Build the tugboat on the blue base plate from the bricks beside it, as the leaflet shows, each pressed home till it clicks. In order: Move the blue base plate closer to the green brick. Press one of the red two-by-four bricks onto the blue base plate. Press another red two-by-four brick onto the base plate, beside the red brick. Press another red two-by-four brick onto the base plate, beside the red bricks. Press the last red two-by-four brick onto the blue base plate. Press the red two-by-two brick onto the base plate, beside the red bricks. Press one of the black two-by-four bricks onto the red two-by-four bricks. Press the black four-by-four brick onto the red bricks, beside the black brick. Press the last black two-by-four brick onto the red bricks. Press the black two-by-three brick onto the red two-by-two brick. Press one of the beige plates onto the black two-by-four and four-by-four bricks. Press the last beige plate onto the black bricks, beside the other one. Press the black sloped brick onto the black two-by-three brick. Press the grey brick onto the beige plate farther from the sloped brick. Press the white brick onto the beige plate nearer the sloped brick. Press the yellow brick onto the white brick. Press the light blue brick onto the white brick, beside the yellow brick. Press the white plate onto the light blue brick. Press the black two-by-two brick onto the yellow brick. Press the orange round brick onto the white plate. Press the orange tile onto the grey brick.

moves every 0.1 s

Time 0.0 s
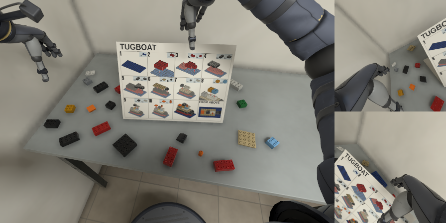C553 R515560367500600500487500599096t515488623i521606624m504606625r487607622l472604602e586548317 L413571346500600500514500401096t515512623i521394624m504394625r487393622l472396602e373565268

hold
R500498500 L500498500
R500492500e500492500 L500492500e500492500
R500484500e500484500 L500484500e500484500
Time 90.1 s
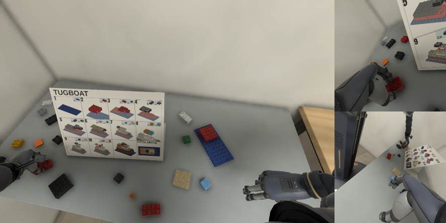C553 R574638269500600500401500514075t515501624i524592625m506591625r490540566l479539559e633528233 L370660301499600503553503415026t516475624i523434625m505434625r490460560l479460555e360556227

L501484500
L506475499m500514494r500499497l500500498
L513471498
L526472498
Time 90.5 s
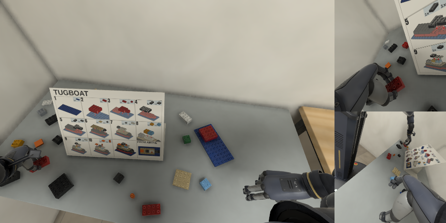C553 R574638269500600500401500514075t515501624i524592625m506591625r490540566l479539559e633528234 L374649300499600503553503415026t516475624i523434625m506434625r490459557l479460552e360554220

L538476498t502471490r500499499l500499499
L546482497
L551489496
L552494496r499499499l500499499
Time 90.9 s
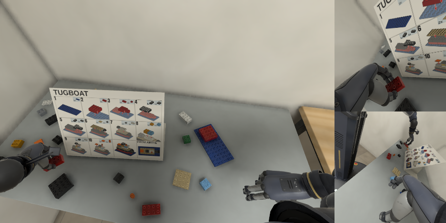C553 R574638269500600500401500514075t515501624i524592625m506591625r490540566l479539559e633528233 L395642299498600503553503415026t516475624i523434625m506434625r490458557l478459552e360554223

L551497496
L551499496
L552500496
L553500496
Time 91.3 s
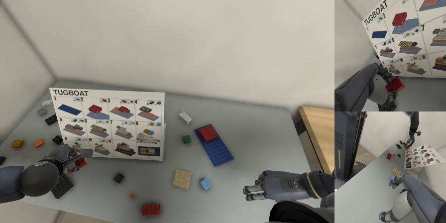C553 R574638269500600500401500514075t515501624i524592625m506591625r490540566l479539559e633528233 L418641297499600503553503415026t516475624i523434625m506434625r490458556l478458551e362560244

L552500497e523523560
L552500497e530525560
L552501497e537528556
L552501499e543529551
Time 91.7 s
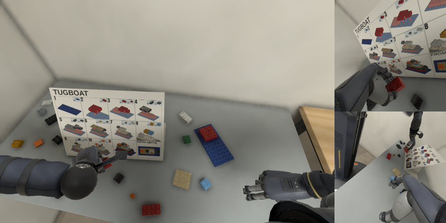C553 R574638269500600500401500514075t515501624i524592625m506591625r490540566l479539559e633528233 L441641295499600503553503415026t516475624i523434625m506434625r490458556l478458551e375572269

L552500501500501500500e547527545
L552500502500506500500e546523537
L550500504500512500500e542514531
L547500505500516500500e537507525
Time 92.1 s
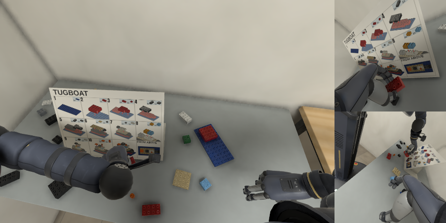C553 R574638268500600500401500514075t515501624i524592625m506591625r490540566l479539559e633528233 L464641297499600503542504409026t516475624i523434625m506434625r490458556l478458551e395581287

L544499506500517499500t501471489r500499500e532501521
L541499507500518499500e528498517
L539500507500518500500e525497515
L537500508500518500500e522493514
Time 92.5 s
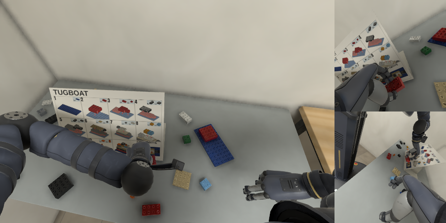C553 R574638269500600500401500514075t515501624i524592625m506591625r490540566l479539559e633528233 L482641300499600503516503401026t515475624i523434625m506434625r490457556l478458551e409581295

L536500509500518499500e519491512
L534500509500518499500e517490511
L533499510500518499500
L533499511500518499500
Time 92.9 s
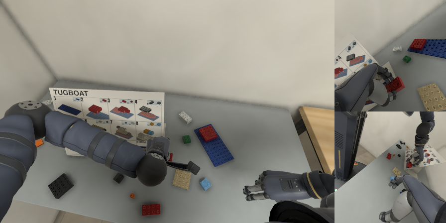C553 R574638268500600500401500514075t515501624i524592625m506591625r490540566l479539559e633528233 L498641304501600503488503401026t515475624i523434625m506434625r490457556l478458551e418577300

L532499511500518499500
L532500511500518499500e515488508
L532500511500518500500
L532499511500518500500
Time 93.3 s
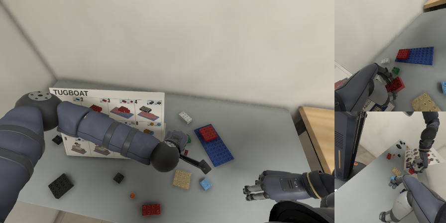C553 R574638269500600500401500514075t515501624i524592625m506591625r490540566l479539559e633528233 L512641309501600502461503408026t515475624i523434625m506434625r490457556l478458551e425573304

L532499512500518499500
L532499512500518499500e516491505
L532500512500518499500e518488506
L533500512500518499500
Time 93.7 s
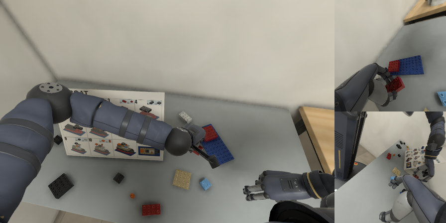C553 R574638268500600500401500514075t515501624i524592625m506591625r490540566l479539559e633528233 L527641315502600502437503422026t515475624i523434625m506434625r490457556l478458551e433568306

L533500512500518499500
L534501513500518499500e521501501
L535503513500517500500e523511498
L537507513500517500500e525518495
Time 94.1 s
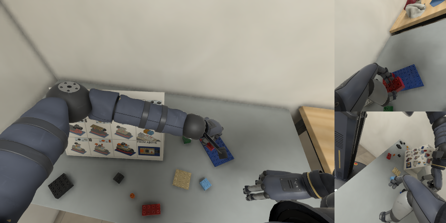C553 R574638269500600500401500514075t515501624i524592625m506591625r490540566l479539559e633528233 L543642320503600501419503442026t515475624i523434625m506434625r490457556l478458551e443568307

L537510513500517499500e527521493
L531515511500515499500e525524491
L524520509500513499500e522527488
L514522505500510499500e514528487
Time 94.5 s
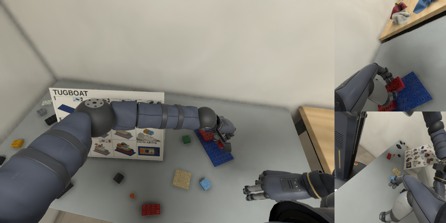C553 R574638269500600500401500514075t515501624i524592625m506591625r490540566l479539559e633528233 L556649325503600500408503461026t515475624i523434625m506434625r490457556l478458551e455578303

L506522502501506499500e509524489
L501518500e503519491
L499513500500500500500e501514493
L499508500e501508496
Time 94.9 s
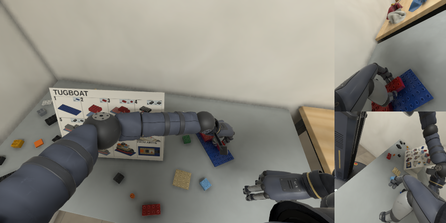C553 R574638269500600500401500514075t515501624i524592625m506591625r490540566l479539559e633528233 L557656325504600500406503465026t515475624i523434625m506434625r490457556l478458551e457587299

Le499503498
hold
hold
L499501500
L499502500501499500500e500506497
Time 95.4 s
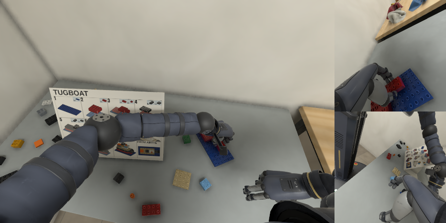C553 R574638269500600500401500514075t515501624i524592625m506591625r490540566l479539559e633528233 L556657325504600500407504464026t515475624i523434625m506434625r490457556l478458551e457588298

L500504501e500510495
L500504500e501510495
L499502502e500507496
Le500506496
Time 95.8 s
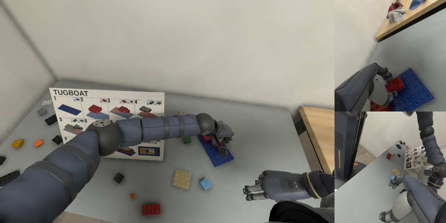C553 R574638269500600500401500514075t515501624i524592625m506591625r490540566l479539559e633528233 L556658326504600501407504464026t515475624i523434625m506434625r490457556l478458551e457591296

hold
Le501507497
L501501501
Le503507496
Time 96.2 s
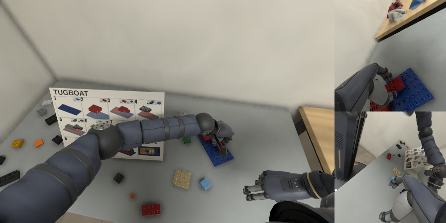C553 R574638269500600500401500514075t515501624i524592625m506591625r490540566l479539559e633528233 L557658326504600501407504464026t515475624i523434625m506434625r490457556l478458551e457594295

hold
L499501499e499507495
L497501499e497506496
L496501499e497503499
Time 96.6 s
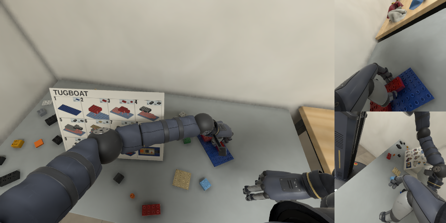C553 R574638269500600500401500514075t515501624i524592625m506591625r490540566l479539559e633529233 L556658326504600501407504464026t514475624i523434625m506434625r490457556l478458551e457596293

L498501500
L501502501
L502505501
L501508500
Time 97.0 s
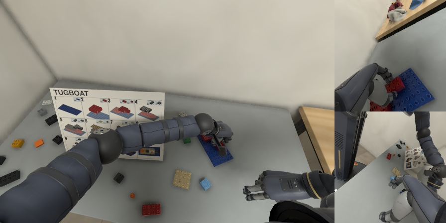C553 R574638269500600500401500514075t515501624i524592625m506591625r490540566l479539559e634529234 L556658326504600501407504464026t514475624i523435625m506435625r490457556l478458551e457597293

L500510500
L500513500
L500515500499500501500t504470490i499513496
L500515500
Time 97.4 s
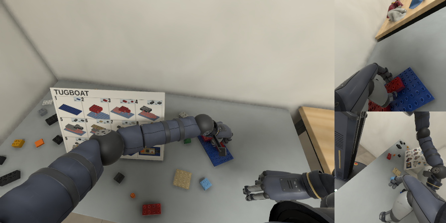C553 R574638269500600500401500514075t515501624i524592625m506591625r490540566l479539559e634529234 L557660326504600501407504464025t514476624i523435624m506435624r490457556l478458551e458597293

L499513500
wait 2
Ri500501500
Rt500497501i498505501m499486497
Rt500492500i495509500m498469484
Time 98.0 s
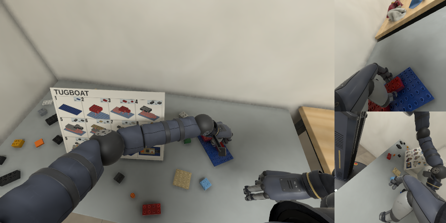C553 R574638269500600500401500514074t515500625i523595626m506583623r490540566l479539559e634529234 L557660326504600501407504464025t514476624i523435624m506435624r490457556l478458551e459597293

Rt500488499i493509499m499456462
Rt500490498i493509498m501468456
Rm501484471
hold
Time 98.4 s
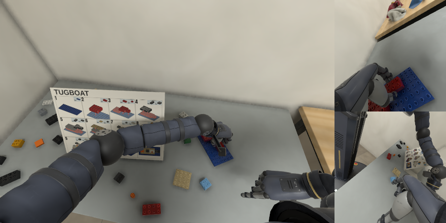C553 R574638269500600500401500514071t515489623i515605624m506544579r490540566l479539559e634529234 L557660326504600501407504464025t514476624i523435624m506435624r490457556l478458551e459597293

Rm500499494
hold
hold
Rt500511502i500489502 L499505500t502478494i499509498m500509497
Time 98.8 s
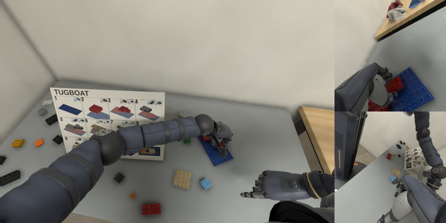C553 R574638269500600500401500514071t515488623i515606624m506544574r490540566l479539559e634529234 L557660326504600501407504464026t514476624i523435625m506435624r490457556l478458551e459597293

Rt500516501i500482499 L499498500t501494499i500503499m500503499
Rt500517497i500484497 L500497500t500501500i500499500m500499500
Rt500512492i500488489 Lt500502500i500498500m500498500
R499499499t501513483i501488484 Lt500503500i500497500m500497500
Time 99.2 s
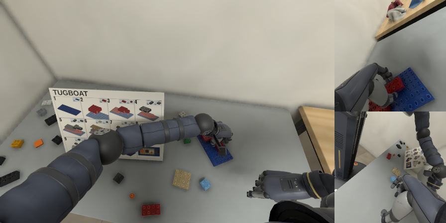C553 R574638268500600500401500514040t515508619i515584618m506544574r490540566l479539559e633528233 L556659326503600501407503464031t514478624i524433625m506433625r490457556l478458551e457597293

R497500499500499500500i501489487 L500498500t500504500i500496500m500495500
R489502499500495500500t501509492i501495496 L500492500t500505500i500493500m500493500r500500503l500500503
R479503499500490500500t499504499i500498499m500500499r500500499 L500484500t501503500m500494500r500501504l501502505
R472503499500485500500t500502499i500497499m501500500r499500500 L497476499t501501500i500495500m500496500r500502507l501503506
